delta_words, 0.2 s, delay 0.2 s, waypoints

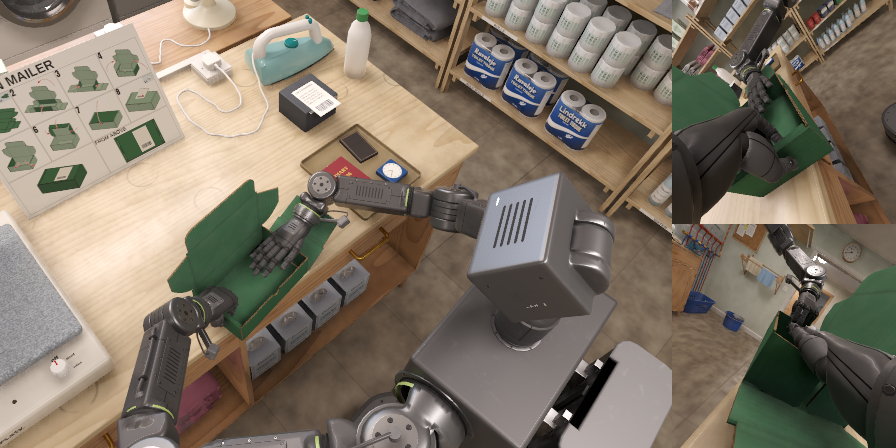R -24 1077 599, -15 87 -47, -64 -45 -63, 23, tips 41 89 62, 22 120 82, 3 129 86, -15 122 82, -33 104 71. L -136 1044 461, 4 100 8, -56 9 -83, 5, tips 13 -26 104, 15 -42 101, 5 -44 58, -9 -36 47, -19 -36 42. Base. Camera 1945, 7 83 56, 100 -9 0

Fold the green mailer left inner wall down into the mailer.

R down 6 tipnear 1 open 1t501500500i500500500m500500500r500500500l500500501 L right 1 down 18 away 1 tipaway 1 tipright 1 close 5t506463480i504519487m500503499r501501501l500500500 B500500500
